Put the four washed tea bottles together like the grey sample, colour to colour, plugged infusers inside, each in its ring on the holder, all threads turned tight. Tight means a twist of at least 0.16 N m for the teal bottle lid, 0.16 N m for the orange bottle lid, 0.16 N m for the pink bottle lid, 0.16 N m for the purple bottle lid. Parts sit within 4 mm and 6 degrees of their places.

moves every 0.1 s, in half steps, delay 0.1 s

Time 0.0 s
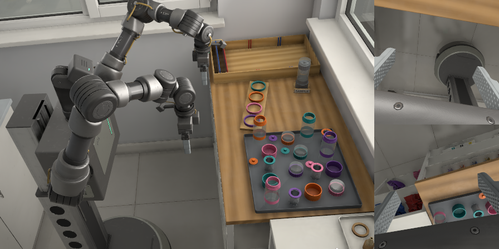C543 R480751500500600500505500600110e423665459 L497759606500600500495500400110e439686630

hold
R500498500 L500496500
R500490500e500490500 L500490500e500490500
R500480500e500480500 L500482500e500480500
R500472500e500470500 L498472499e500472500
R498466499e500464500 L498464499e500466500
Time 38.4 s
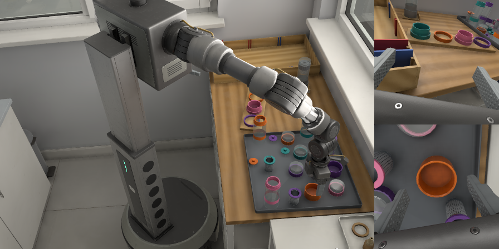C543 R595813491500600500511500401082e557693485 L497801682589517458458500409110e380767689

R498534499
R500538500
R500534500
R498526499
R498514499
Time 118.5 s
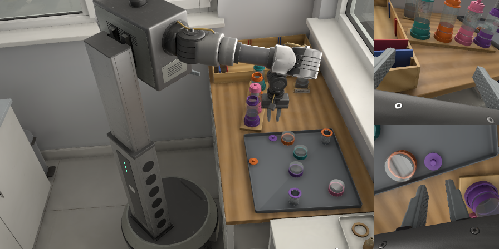C543 R569804573499600500401499512026e580695526 L497801682589517458458500409110e380767688

R503560491500518500500e498530512
R501532498
hold
R499498502
hold
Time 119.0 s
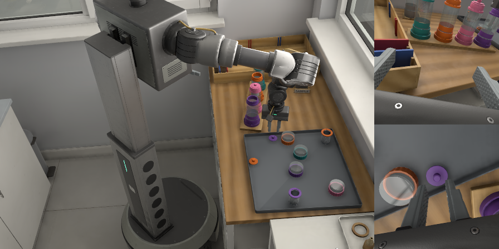C543 R569814571500600500403500523026e579702527 L497801682589517458458500409110e380767688

hold
hold
R500514500
R500528500
R498536499
R499538502
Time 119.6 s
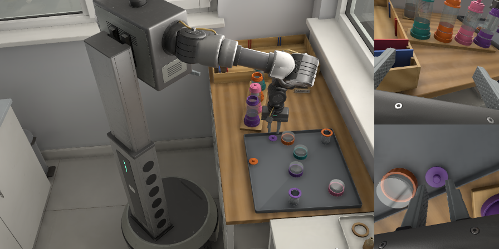C543 R569817571500600500403500523026e579704528 L497801682589517458458500409110e380767688

R500536500
R500530500
R500518500
hold
hold
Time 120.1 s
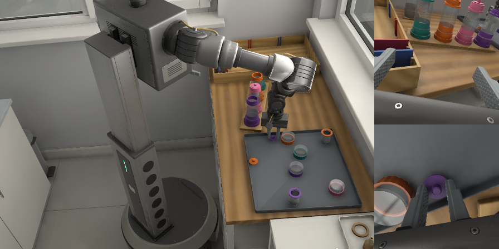C543 R569825571500600500403500523026e578709530 L497801682589517458458500409110e380767688

R500500500500502500474
hold
hold
hold
hold
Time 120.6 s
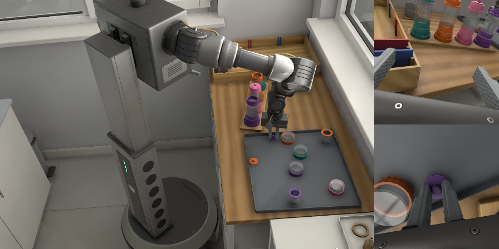C543 R569825571500600500403500524013e578709530 L497801682589517458458500409110e380767688

hold
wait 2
R500474500
R499448497
R500434487e504452470
R501432471
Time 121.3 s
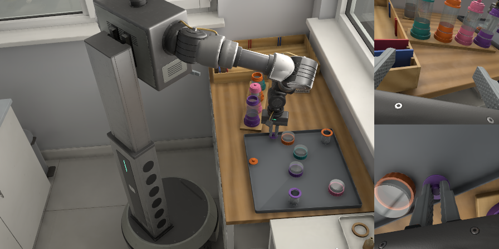C543 R569820571500600500403500524011e578706528 L497801682589517458458500409110e380767688

R504442442500500500500
R507454416
R506466399
R507474395
R507482395
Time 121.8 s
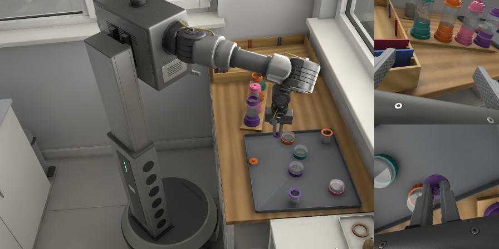C543 R570806554500600500403500524011e573695507 L497801682589517458457500410110e380767688

R507486395
R508490393
R508494393
R506498392
R508500391
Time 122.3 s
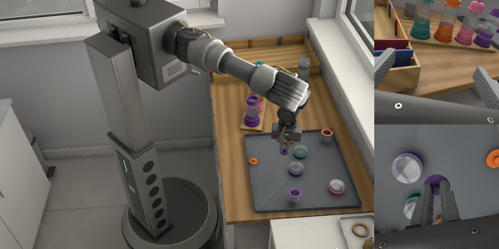C543 R573802525500600500403500523011e556690483 L497801682589517458457500409110e380767688

R508504393
R507506395
R507512397
R507516403
R506522424
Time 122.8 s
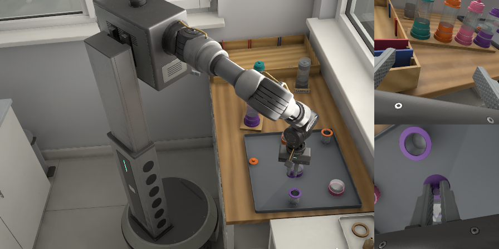C543 R575804496500600500403500524011e543687472 L497801682589517458457500409110e380767688

R506524449
R502518473
hold
hold
hold
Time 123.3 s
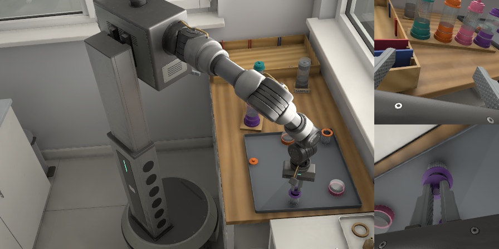C543 R576808484500600500403500523011e543687472 L497801682589517458458500409110e380767688

R498510499
R500520500
R500524500
R499522502
R497514501
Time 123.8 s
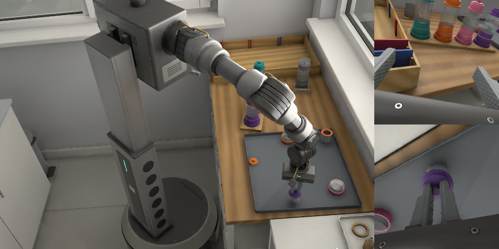C543 R576812484500600500403500524011e546688474 L497801682589517458458500409110e380767688

hold
R500510500
hold
R500506500
R499484504500498500500e495486496 Le499500502
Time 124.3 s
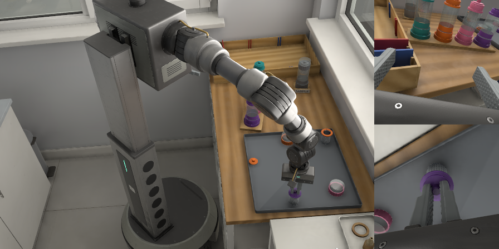C543 R576812484500600500403500524012e547688474 L497801682589517458458500409110e380767688

R496458511500496500500
R491436535500494500500
R485426565502490501500
R481430584500488500500
R479438596500488500500
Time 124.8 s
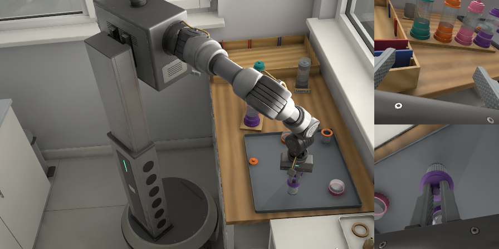C543 R574801491500600500402500519012e541683470 L497801682589517458457500409110e380767689

R480448601499488502500
R480454601499488502500
R477456602502488501500
R474458603502488501500
R476460606500488500500
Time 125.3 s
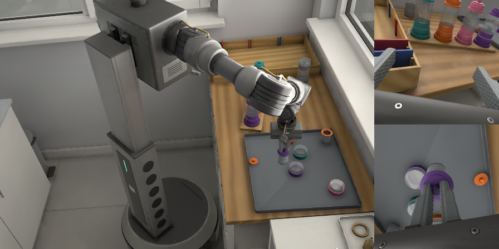C543 R568786517500600500400500508012e544683473 L497801682589517458458500409110e380767689

R478462606499488502500
R478466606499488502500
R476468606500488500500
R476470606500488500500e578518597
R475470608500488500500e579496612
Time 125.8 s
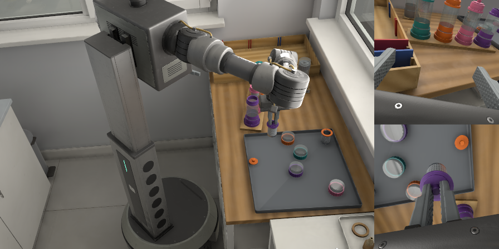C543 R561776546500600500400500497012e562690489 L497801682589517458458500409110e380767689

R474472610500488500500e574482626
R474476610499488502500e565466635
R474480610499488502500e552450643
R475482608500488500500e539440645
R473488607500488500500e523440647
